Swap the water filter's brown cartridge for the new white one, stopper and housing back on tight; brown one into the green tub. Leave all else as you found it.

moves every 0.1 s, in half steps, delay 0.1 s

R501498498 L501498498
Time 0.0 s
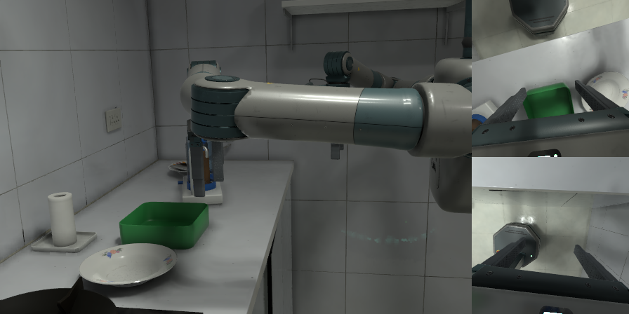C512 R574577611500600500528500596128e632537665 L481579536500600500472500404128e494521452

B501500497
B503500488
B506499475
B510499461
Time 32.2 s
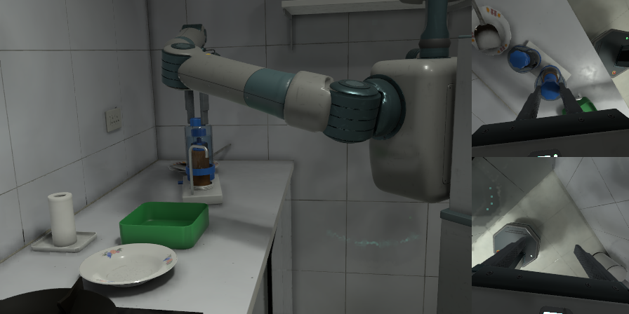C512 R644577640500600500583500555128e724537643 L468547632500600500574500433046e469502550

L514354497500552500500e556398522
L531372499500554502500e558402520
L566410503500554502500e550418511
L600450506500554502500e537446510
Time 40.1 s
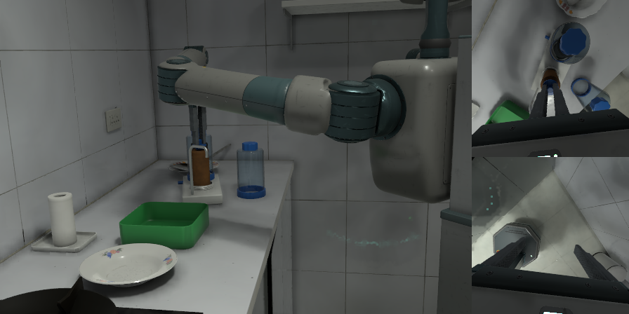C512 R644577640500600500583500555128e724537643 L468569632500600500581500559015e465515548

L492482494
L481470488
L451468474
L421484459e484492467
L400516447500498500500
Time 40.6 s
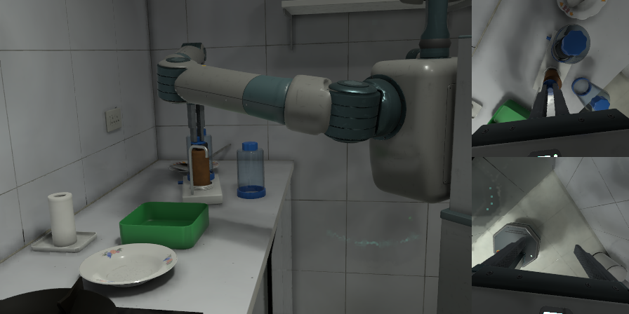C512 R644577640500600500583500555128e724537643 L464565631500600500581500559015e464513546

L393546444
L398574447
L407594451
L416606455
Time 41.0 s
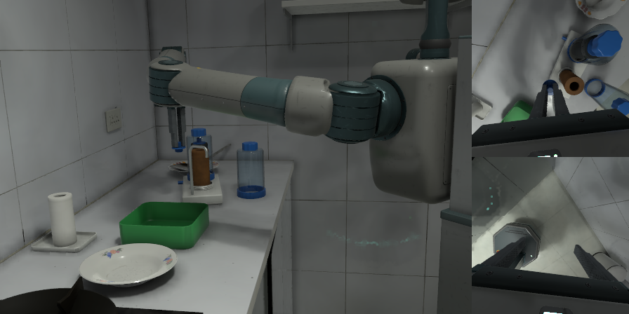C512 R644577640500600500583500555128e723537643 L450570624500600500580500560015e461516540

L421612459500498502500
L430616463e487554478
L437620467
L453618474
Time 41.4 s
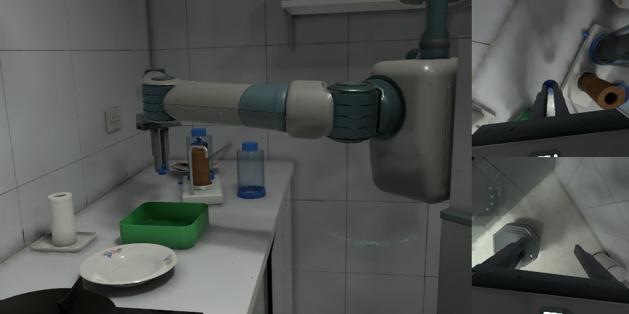C512 R644577640500600500583500555128e723537643 L438587618500600500580500560015e457525535

L469610480
L483588489
L494564493
L499536496
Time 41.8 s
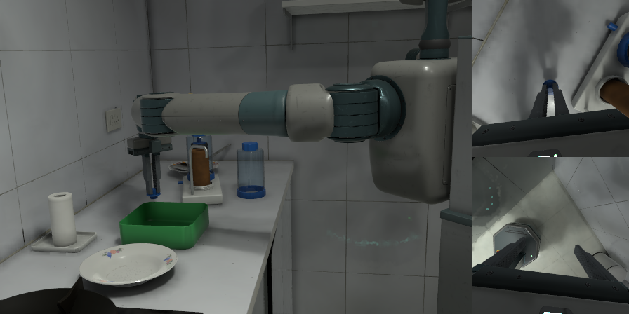C512 R643577640500600500583500555128e723538643 L431605614500600500580500560015e457533533

L502516498500500500520
hold
hold
hold
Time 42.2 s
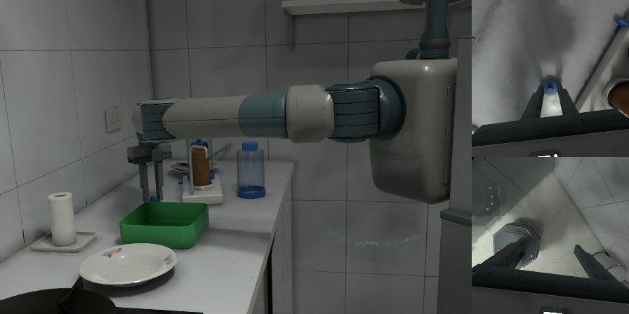C512 R644577640500600500583500555128e723538643 L431609614500600500580500560035e457536533

hold
hold
L500478498500502500500
L502456500500504500510
L509420504502508500500
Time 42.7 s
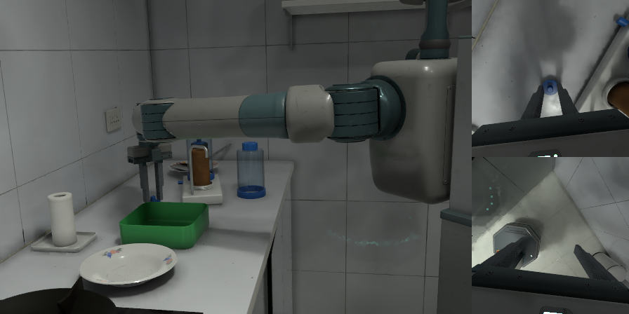C512 R643577640500600500583500555128e723538643 L431609614500600500580500560035e457535533

L520394508500512500518e504446509
L531372511500516500500e505436515
L538364516500518500509e509430523
L545360518500518500500e513434522
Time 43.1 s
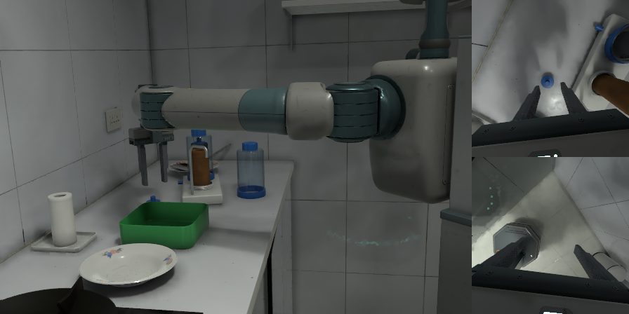C512 R643577640500600500583500555128e723537643 L434593616500600500584500555063e457529533

L548360522500518500507e518432527
L555364524500518500500e522434534
L564372529500518498503e527434539
L582394537500518498500
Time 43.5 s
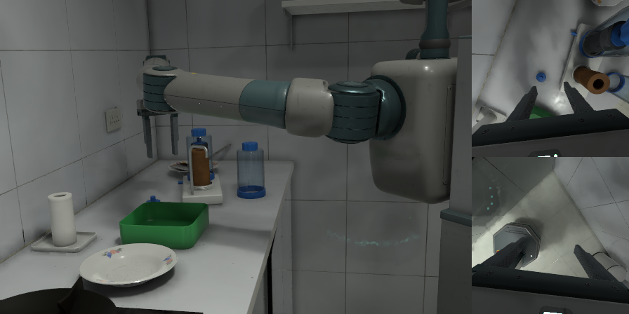C512 R644577640500600500583500555128e723537643 L441572620500600500588500547073e458518536

L598420545500520500500
L614452552500520500500
L617480555500518500500
L598502545500514500500
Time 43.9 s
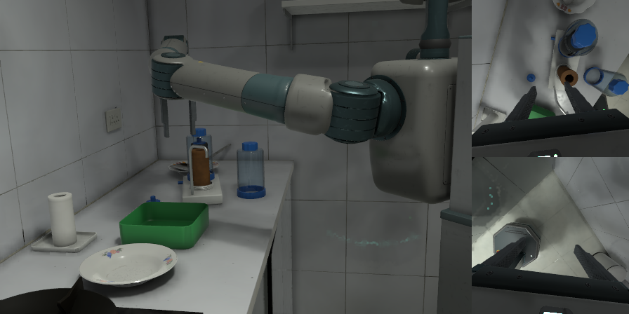C512 R644577640500600500583500555128e723537643 L456560627500600500593500537073e463511542

L573516533500510498500
L543518517
L520512506500504498500
hold
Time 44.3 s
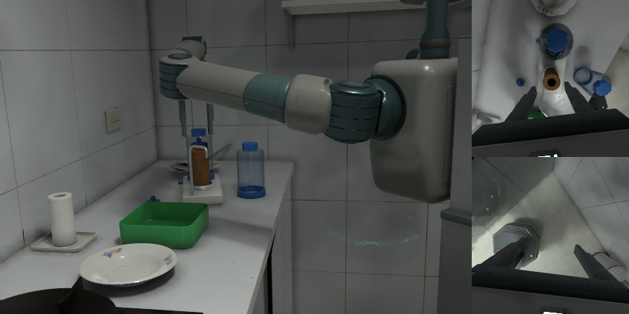C512 R644577640500600500583500555128e723537643 L468562632500600500595500532073e466512549

hold
hold
L502516498
L502538498e498514498
L501564496
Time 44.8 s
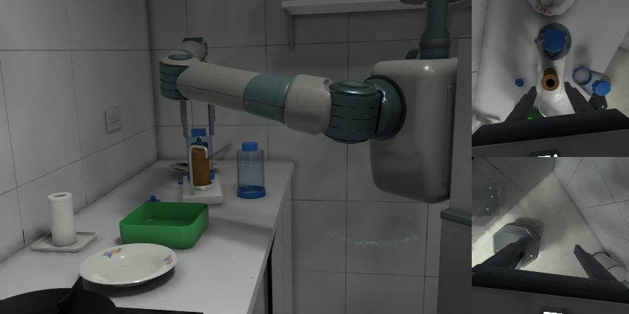C512 R644577640500600500583500555128e723537643 L468563633500600500595500531073e466512549

L499580496
L499588496
L499588496
L499574496
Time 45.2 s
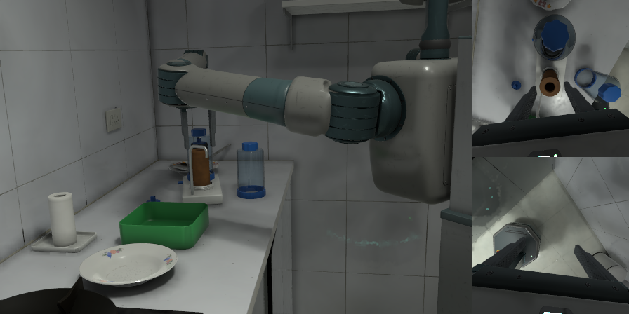C512 R644577640500600500583500555128e723538643 L468574632500600500595500531073e465517548

L499558496
L500534498
hold
hold
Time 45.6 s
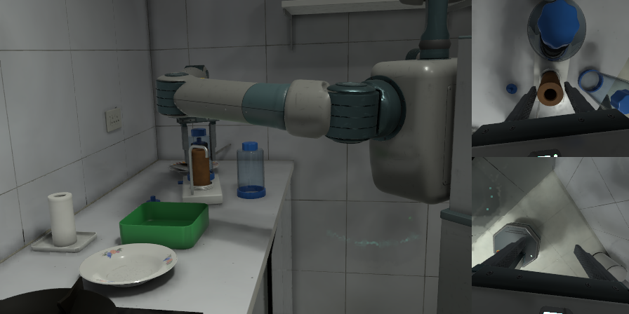C512 R644577640500600500583500555128e723538643 L468584632500600500595500531073e464523547

L502500498500500500460
L502500498500500500460
L502500498500500500460
L501500496500500500490
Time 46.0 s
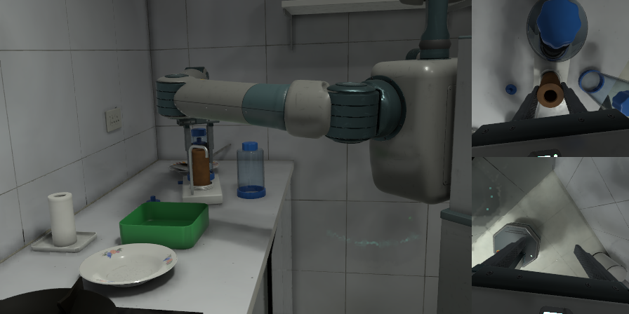C512 R644577640500600500583500555128e723538643 L468585632500600500595500531056e464523547

L501500496500496500490
L501498496500472500490
L501498496500442500500e502494502
L500496498500404500500
L500494498500378500500
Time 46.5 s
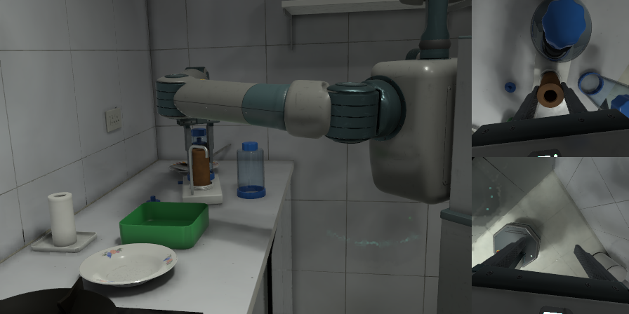C512 R644577640500600500583500555128e723538643 L468585632500600500589500546056e464523547

L500492498500362500500
L500490498500356500500e503494503
L501490496500354500500e503492503
L501488496500352500500e502488502
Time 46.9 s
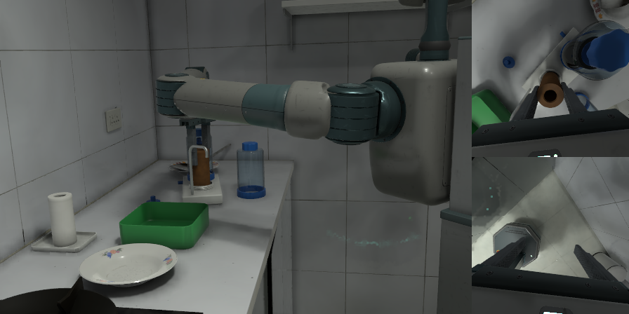C512 R643577640500600500583500555128e723538643 L468585633500600500538500592056e464522547

L501488496500352502500
L500486498500352500500
L500486498500352500500
L500486498500352500500e506492507
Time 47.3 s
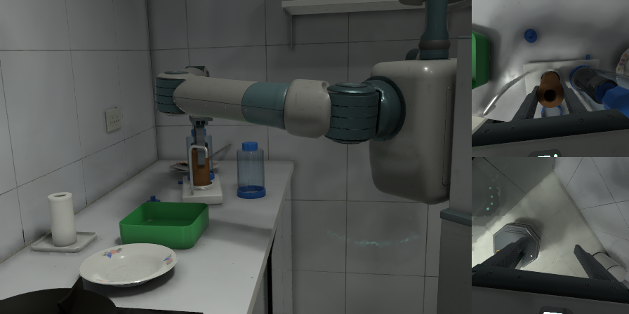C512 R644577640500600500583500555128e723538643 L468584632500600500472500596056e464521547

L501486496500352500500e504492509
L501486496500352500500e504490507
L501486496500350500500e503492505
L501488496500350500500e504494507
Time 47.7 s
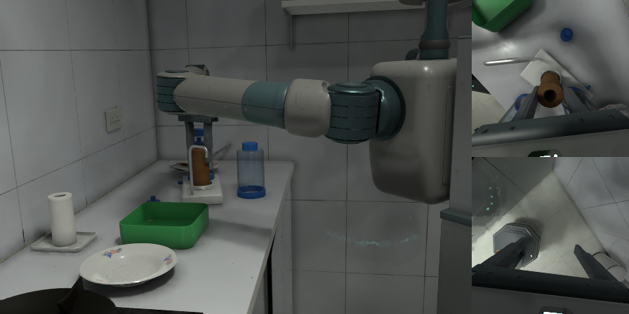C512 R643577640500600500583500555128e724537643 L468583633500600500409500541056e464520547

L501488496500352500500e505490505
L501488496500352500500
L501488496500352500500
L500488498500352498500
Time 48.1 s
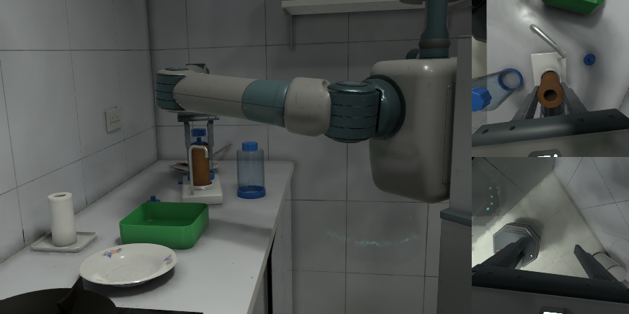C512 R644577640500600500583500555128e724538643 L468582632500600500403500474056e464519547

L500488498500352498500e506488507
L502488498500352498500
L501486496500352500500
L501486496500352500500
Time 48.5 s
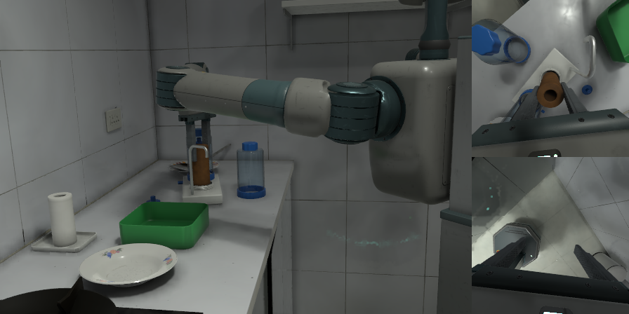C512 R643577640500600500583500555128e723537643 L468581632500600500458500409056e464517547

L501486496500352500500
L502488498500354500500e505490505
L502488498500368500500e505488505
L502490498500388500500e505488505
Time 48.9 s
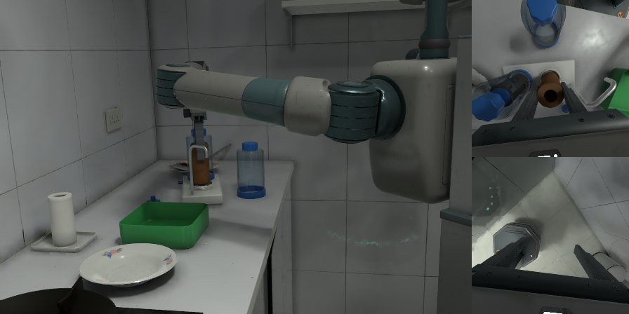C512 R643577640500600500583500555128e724537643 L468580632500600500524500403056e464517547

L502492498500424500500
hold
L499500496500482500500
hold
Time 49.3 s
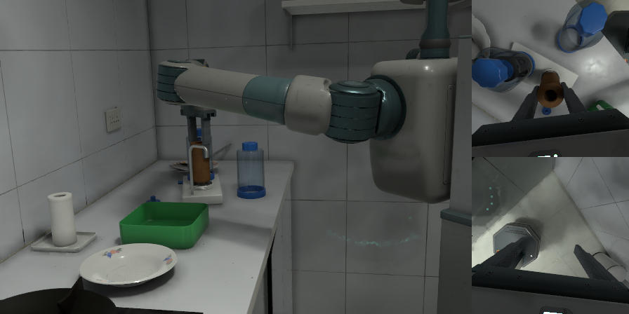C512 R644577640500600500583500555128e724537643 L468579632500600500567500426056e465515547

hold
hold
L492480494500498500500
L477466491500496500500
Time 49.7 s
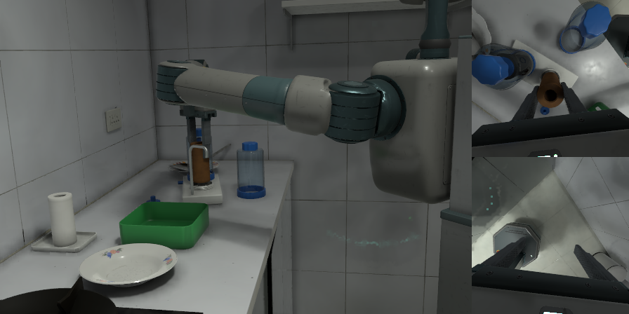C512 R644577640500600500583500555128e723537643 L468579632500600500569500428056e465515547

L442460478500492500500
L408468466500488500500
L380480451500486500500
L371488437502484500500e476502456
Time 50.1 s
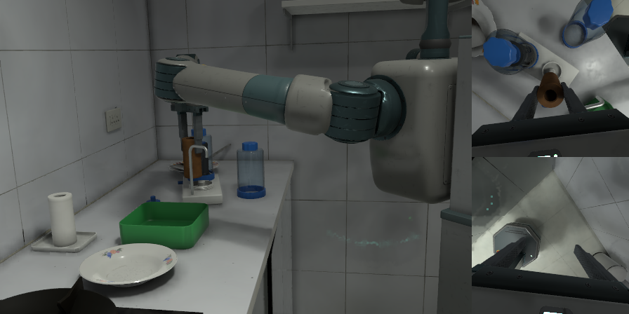C512 R644577640500600500583500555128e723537643 L457574629500600500573499431056e463513544

L384492414500484502500e468498431
L407494390500484502500
L448494368500484502500
L481496355500484500500
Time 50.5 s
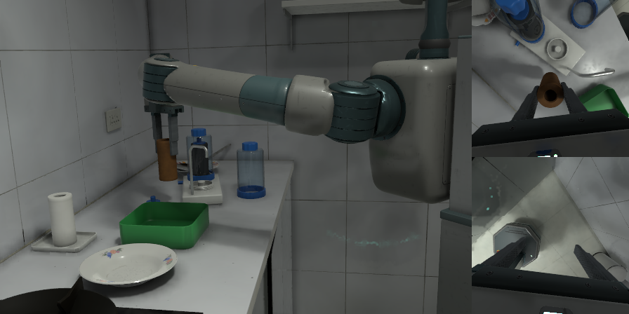C512 R643577640500600500583500555128e724537643 L442573617500600500577500437056e459513535

L507496349500484498500
L519494348500486498500e469504353
L525494347498486498500e477506355
L529494346498486498500e486506356
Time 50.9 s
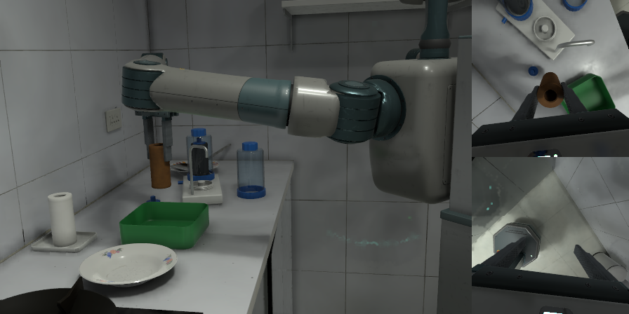C512 R643577640500600500583500555128e724537643 L442573592499600501583501444056e451514507

L531496345498486498500e492514358
L529496346500486498500e500516356
L529496348500486498500e507518361
L526496355500486498500
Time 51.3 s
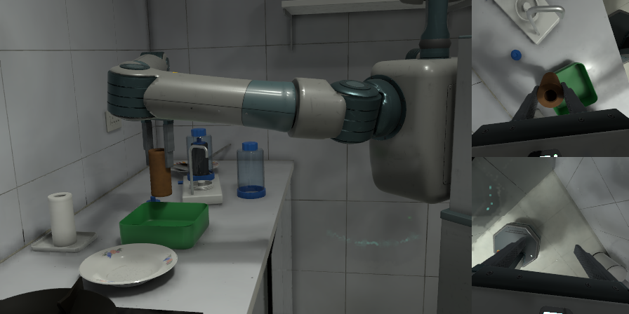C512 R643577640500600500583500555128e723537643 L446573571499600500586501449056e450516489

L524496378498488498500
L520496405
L513498442498494498500
hold
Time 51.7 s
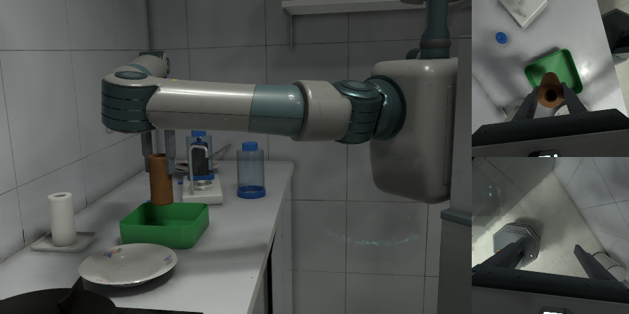C512 R643577640500600500583500555128e723538643 L449572552500600500589500455056e453519468

L504498489500498500500
hold
hold
hold
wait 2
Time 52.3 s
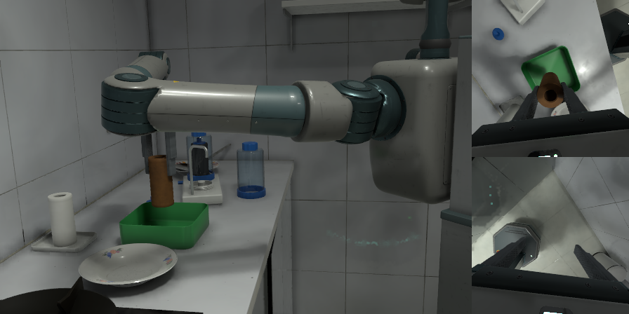C512 R643577640500600500583500555128e723538643 L449572551500600500590500456056e453520467

L502496500
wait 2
L502512500
L502530500
L502558500
L502580498
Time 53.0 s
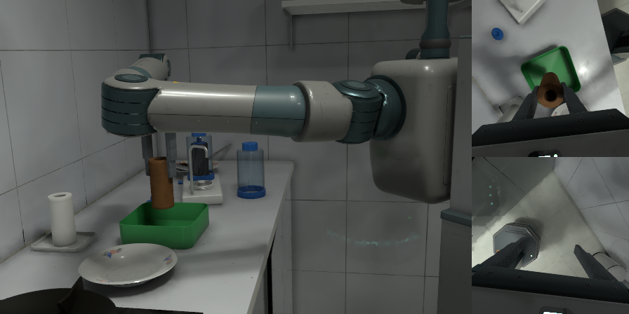C512 R643577640500600500583500555128e723538643 L450576551500600500590500456056e453521467

L502588498
L502584498
L502566500
L502546500
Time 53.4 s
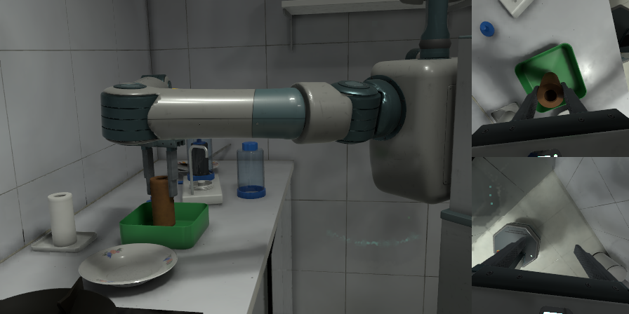C512 R643577640500600500583500555128e723538643 L449589551500600500590500456056e453525466

L502526498
L502512498500502500520
hold
hold
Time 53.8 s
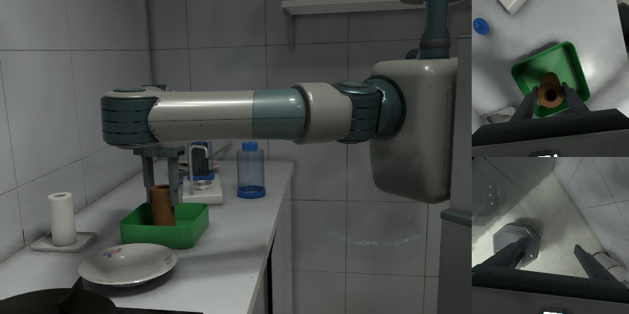C512 R643577640500600500583500555128e723538643 L450593551500600500589500455076e453526466

hold
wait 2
L502480500
L500460498e500482502
L493432497500494500500
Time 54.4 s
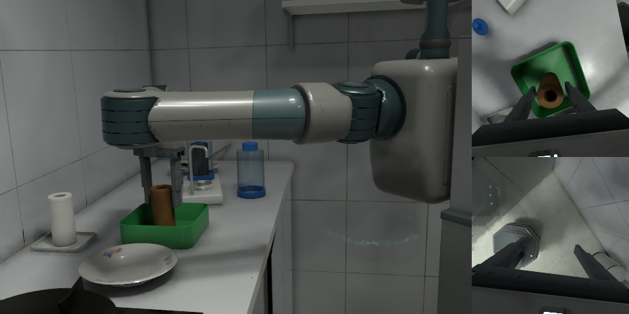C512 R643577640500600500583500555128e723538643 L450592551500600500589500455076e453525466

L483414496500486500500
L457416493500476500500
L429432487500468500500
L402454483500460500500
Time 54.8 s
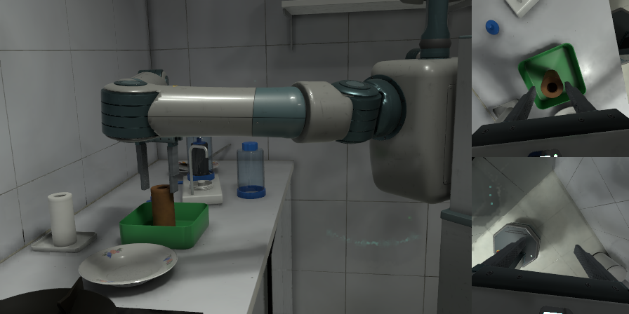C512 R643577640500600500583500555128e723537643 L446580550500600500592500462076e453521466

L384472479500456500500
L374482477500454502500
L370488476500454502500
L370490476498454502500e493490532
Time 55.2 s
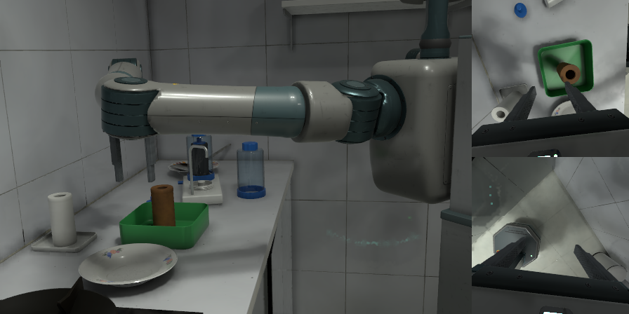C512 R643577640500600500583500555128e723537643 L429576548501600500599499484076e453521468

L368492477498454502500e492488539
L368492479498452502500e492488547
L370492478500452502500e490486556
L374492479500454502500
